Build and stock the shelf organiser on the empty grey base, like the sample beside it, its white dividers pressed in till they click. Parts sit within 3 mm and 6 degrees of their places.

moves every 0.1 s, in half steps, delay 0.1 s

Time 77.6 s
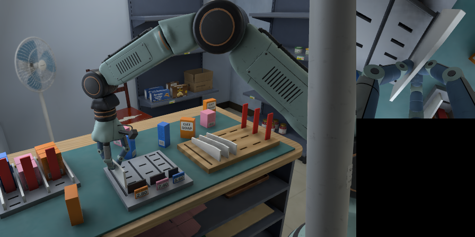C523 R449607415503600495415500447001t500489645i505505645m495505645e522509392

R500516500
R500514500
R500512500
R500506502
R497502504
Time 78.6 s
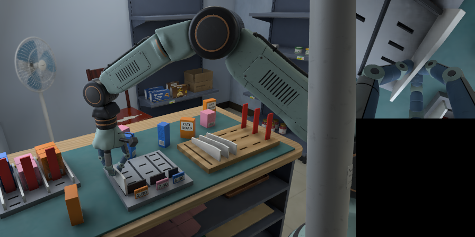C523 R448612415502600496415500447001t500489645i505505645m495505645e520511392

R500506498504500503500
R500506498
hold
R500504500
hold
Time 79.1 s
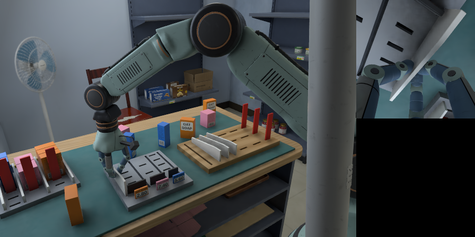C523 R449613415501600499415500447001t500489645i505505645m495505645e521510392

hold
hold
R500504500
R502510498
R502514498
R500516500
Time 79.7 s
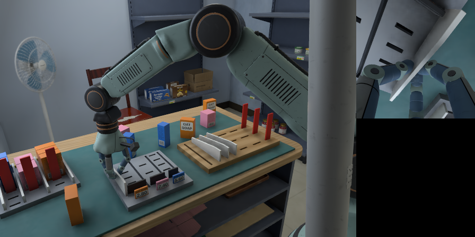C523 R449615415501600499415500447001t500489645i505505644m495505645e521510392

R500520500
hold
R500514498m529481472
R500508498
R500500498
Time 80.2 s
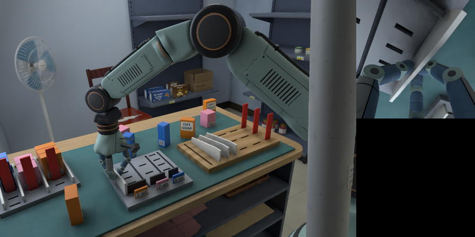C523 R449615415501600499415500447000t500490645i505505644m495505645e521510392

R500494498
R500494498
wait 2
Rt500514492i484490488m517489488
Rt500499500i499500500m501500500
Rt500498500i502501500m498501500
Rt500497500i503502500m497502500
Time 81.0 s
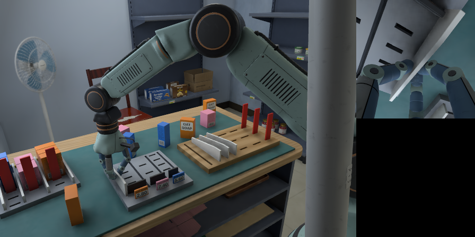C523 R449615415501600499415500447003t500488646i506506645m494505646e521510392

Rt500495500i507503500m493503500
Rt500493500i508503501m493503500
Rt500497500i507502501m493502500
Rt500499501i504501501m496501501
R500494502
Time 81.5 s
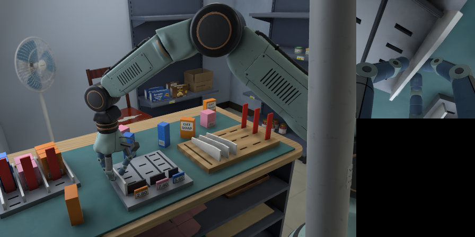C523 R449614415501600499415500447019t500480646i514509646m486509646e521510392

R500486502
R502476500i501500500
R506464503
R521460511
R541466522
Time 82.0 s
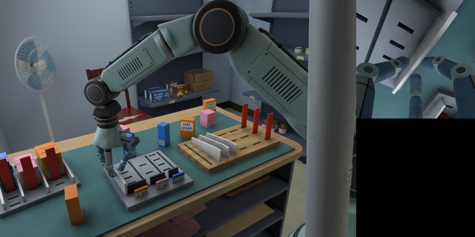C523 R449609415501600499415500447022t500481647i516509646m484510647e523508391

R561474535
R576484546
R584490549
R588494550502500500500
R590498550
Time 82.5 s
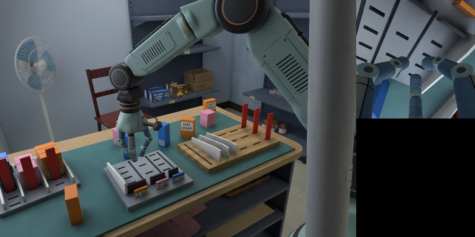C523 R466603425500600499415500447022t500481647i516509646m484510647e535498393

R588498550
R589498552
R587498551
R587498551
R589498552
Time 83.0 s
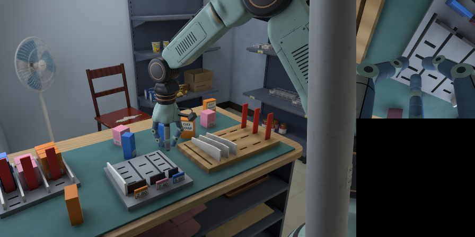C523 R491602439500600499415499447022t500481647i516509646m484510647e549491395

R588500550
R584504549
R576510544
R563518536502502498500
R541522522
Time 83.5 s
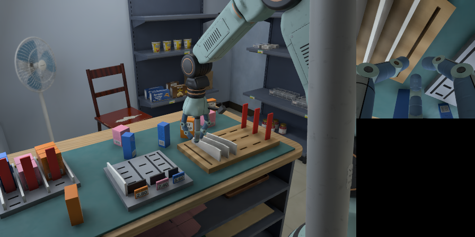C523 R515603452500600499415499447022t500481647i516509646m484510647e558488398

R521522511
R507516505
R502508502
R500502500500500500500
hold
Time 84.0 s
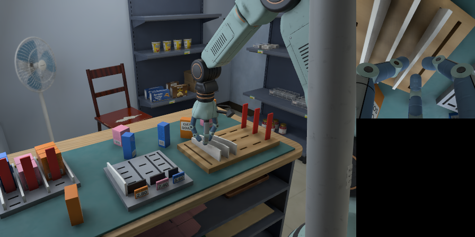C523 R521608455500600500415500448022t500481647i516509646m484510647e559489400

hold
R500506500
R500512500
R500520500
R500524500
R500522500
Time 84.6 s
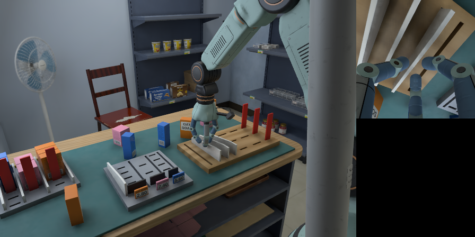C523 R521610455500600500415500448022t500481647i516509646m484510647e558490402

R498516502
R500508500
hold
R500500500
hold
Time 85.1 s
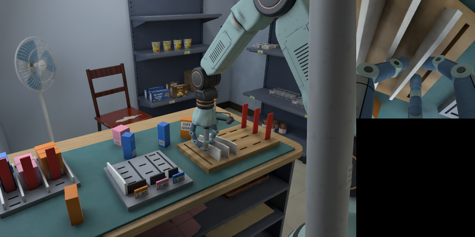C523 R521614455500600500415500448022t500481647i516509646m484510647e557492403

Rt500506500i497498501m504497500
hold
Rt500506500i496498500m504497500
Rt500506500i495497500m505497500
Rt500501500i495497500m505497500
Rt500500499i495497499m505497499
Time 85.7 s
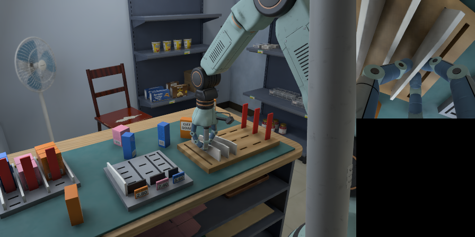C523 R521614455500600500415500448011t500487647i512507647m488507647e557492403

Ri494496499m506496499
Ri494496499m502499499
hold
Rt500513494i488492491m513492491
Rt500523487i476485479m526484480
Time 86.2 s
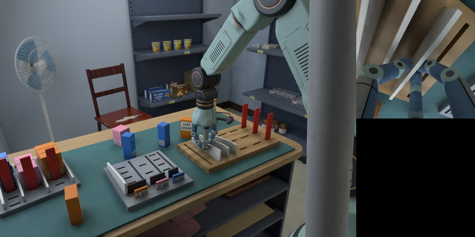C523 R521614455500600500415500448005t500485647i506504648m492505647e557492403

Rt500530480i468481467m533480468
R500498500i469481469m532481469
R500490500
R500480500m531481470
R500464500
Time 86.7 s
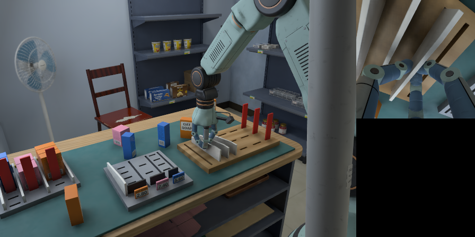C523 R521613455500600500415500448000t500488646i505504646m495504645e557491403

R496454497
R480454487
R461462478
R440472467498500500500
R425480459
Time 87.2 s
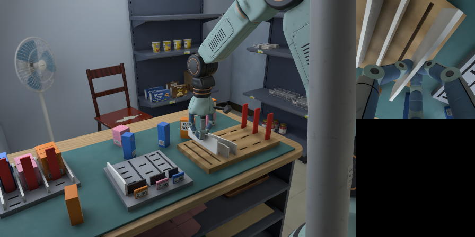C523 R516602453500600500415500448000t500488646i505504646m495504645e559488398

R418486453498500498500
R412490450
R411494448498500500500
R409494448
R410494450496500501500
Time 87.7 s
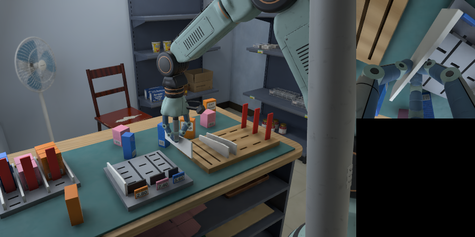C523 R491598439502600499415501448000t500488646i505504646m495504645e548491395

R410496450
R414500451498500500500
R420506454498500500500
R435516462
R454526473
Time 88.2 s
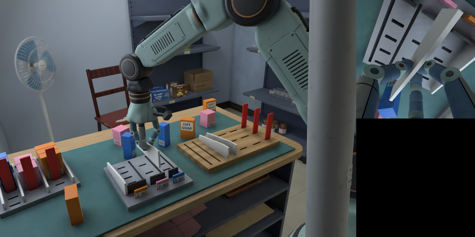C523 R470598427503600497415501448000t500488646i505504646m495504645e538497393

R474526486
R490520497
R500512500
hold
R500500500
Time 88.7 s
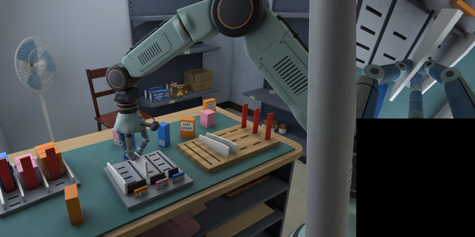C523 R463604423502600497415500448000t500488646i505504646m495504645e532501394

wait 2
R504502503498500500500
R507508505496500497500
R505518505
R502524502
R500524500
